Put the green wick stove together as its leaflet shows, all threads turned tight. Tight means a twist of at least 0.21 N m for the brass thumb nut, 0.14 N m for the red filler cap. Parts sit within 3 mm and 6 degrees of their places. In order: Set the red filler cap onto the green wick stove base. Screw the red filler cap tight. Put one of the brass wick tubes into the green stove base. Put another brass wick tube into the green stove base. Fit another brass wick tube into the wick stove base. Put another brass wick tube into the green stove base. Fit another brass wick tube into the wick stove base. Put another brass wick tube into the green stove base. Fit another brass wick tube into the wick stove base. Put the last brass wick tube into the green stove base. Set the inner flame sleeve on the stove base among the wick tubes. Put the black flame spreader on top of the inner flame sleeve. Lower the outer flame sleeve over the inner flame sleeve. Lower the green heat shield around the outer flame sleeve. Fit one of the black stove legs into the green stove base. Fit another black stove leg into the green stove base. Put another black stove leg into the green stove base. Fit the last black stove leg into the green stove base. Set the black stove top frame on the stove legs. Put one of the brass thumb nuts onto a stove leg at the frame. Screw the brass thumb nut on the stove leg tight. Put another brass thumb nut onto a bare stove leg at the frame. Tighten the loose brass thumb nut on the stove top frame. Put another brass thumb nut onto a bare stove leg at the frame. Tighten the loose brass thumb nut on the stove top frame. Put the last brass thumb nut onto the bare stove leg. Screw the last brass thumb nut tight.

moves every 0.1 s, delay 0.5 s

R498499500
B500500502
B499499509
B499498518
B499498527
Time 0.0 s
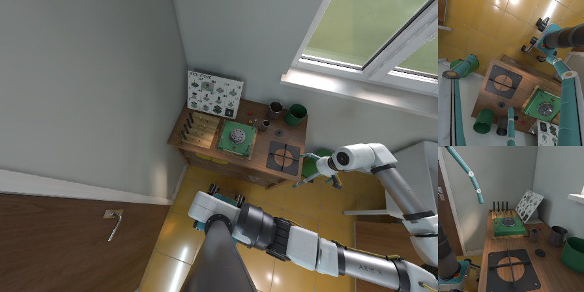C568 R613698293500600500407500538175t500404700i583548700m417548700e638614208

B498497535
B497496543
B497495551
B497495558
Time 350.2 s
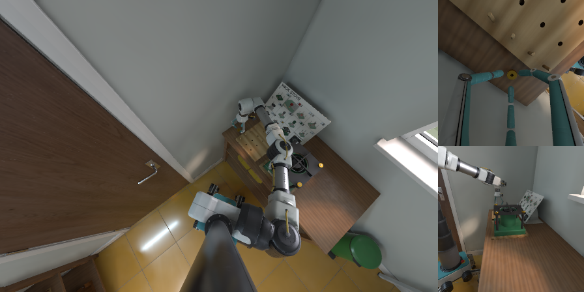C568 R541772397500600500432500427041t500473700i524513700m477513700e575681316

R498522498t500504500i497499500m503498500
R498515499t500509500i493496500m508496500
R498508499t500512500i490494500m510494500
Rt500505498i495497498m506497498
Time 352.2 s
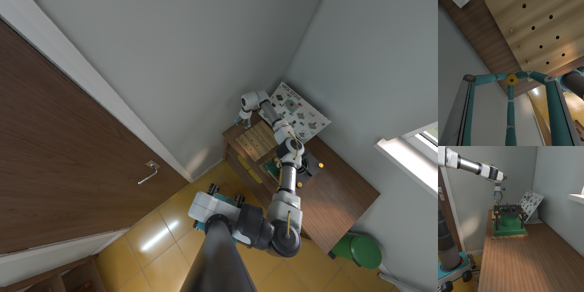C568 R546751394500600501474501403021t500484698i516510699m486508699e590670314

R560470468500436500500
R561475466500435500500
R562479466500434500500
R562483466499434499500
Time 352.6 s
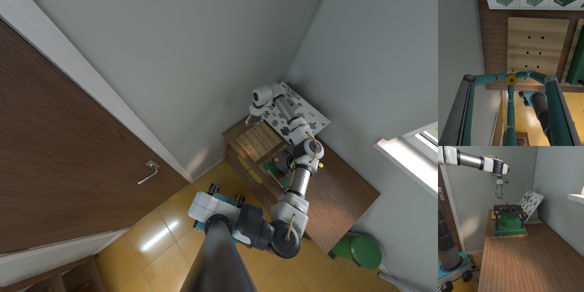C568 R558735388500600501525501403021t500484698i516510699m486508699e602664309

R563486466499434499500
R563489466499434499500
R563492466500434500500
R563494466500434500500
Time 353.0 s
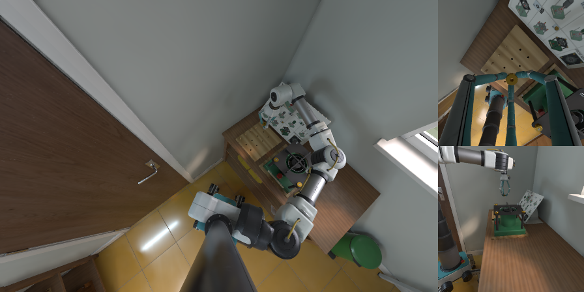C568 R580724377500600501586501449021t500484698i516509699m486509699e621657295

R563496466500434500500i484490494
R560499467499437500500
R554501470499442499500
R540506478499456499500
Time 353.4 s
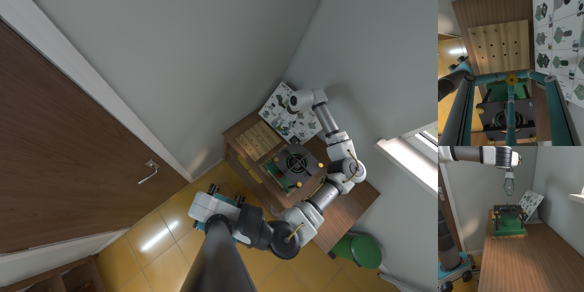C568 R600720367500600500598500519021t500484698i516509699m486509699e632655281

R525510486500471499500
R512509493
R504505496500493500500
hold
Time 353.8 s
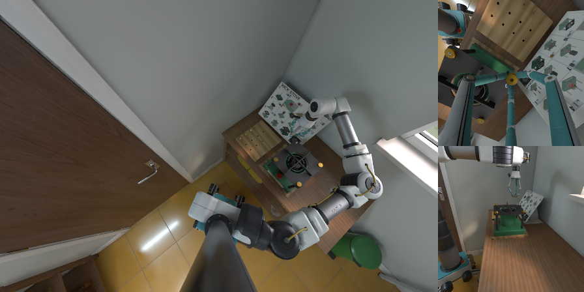C568 R618719358500600500568500573021t500484698i516509699m486509699e638655271

hold
hold
hold
R494504499
